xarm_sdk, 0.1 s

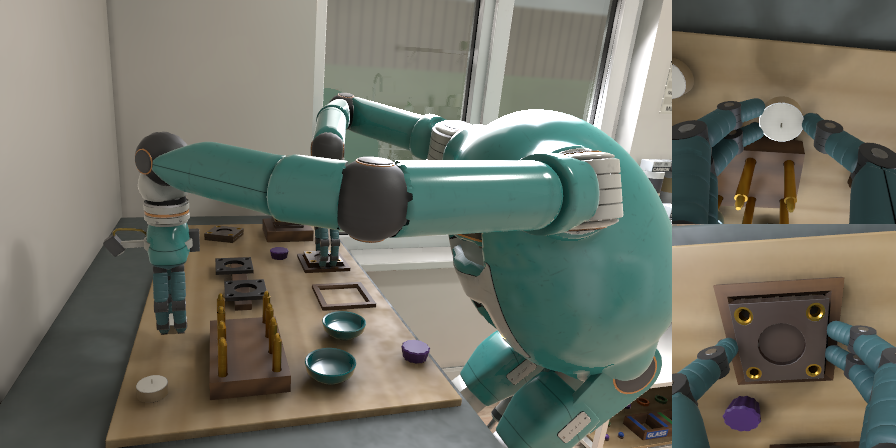R 392 -182 37, -1 0 -100, -9 100 0, 75, tips 0 -48 146, 12 44 147, -12 44 147. L 659 162 64, -1 0 -100, 13 -99 0, 31, tips 0 24 145, 12 -24 147, -12 -24 147. Base. Camera 527 839 407, -15 -95 -28, -99 14 5
right.set_servo_cartesian([392.5, -181.9, 37.2, 179.8, -0.4, -174.6])
right.set_gripper_position(505)
right.move_thumb(0.0, -48.3, 145.7)
right.move_index(11.5, 43.6, 146.9)
right.move_middle(-11.5, 43.7, 146.9)
left.set_servo_cartesian([658.6, 161.8, 63.7, 179.8, 0.6, 7.5])
left.set_gripper_position(206)
left.move_thumb(0.0, 23.5, 145.3)
left.move_index(11.5, -23.8, 146.5)
left.move_middle(-11.5, -24.5, 146.8)
base.move(0.0, 0.0, 0.0)

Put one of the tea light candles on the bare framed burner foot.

right.set_servo_cartesian([392.3, -182.0, 38.0, 179.8, -0.4, -174.6])
right.set_gripper_position(552)
right.move_thumb(0.0, -52.3, 145.7)
right.move_index(11.5, 48.5, 146.9)
right.move_middle(-11.5, 48.7, 146.9)
left.set_servo_cartesian([639.2, 136.1, 107.7, 179.8, 0.6, 9.5])
left.set_gripper_position(105)
left.move_thumb(0.0, 16.5, 143.4)
left.move_index(11.5, -18.8, 145.5)
left.move_middle(-11.5, -18.4, 145.6)
base.move(-0.1, -0.1, 0.0)
